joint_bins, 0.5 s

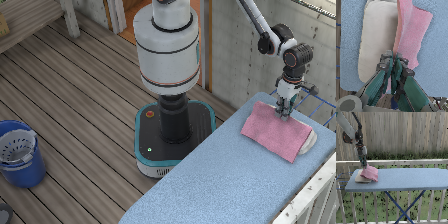R joints 53 43 126 -8 88 -9, 420 -585 984, -10 -11 -99, -69 -71 15, 5. Torso joints 151. Camera 83 -1707 2304, -4 66 -75, 100 -1 -7

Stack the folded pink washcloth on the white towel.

106 135 143 110 131 150 0 128
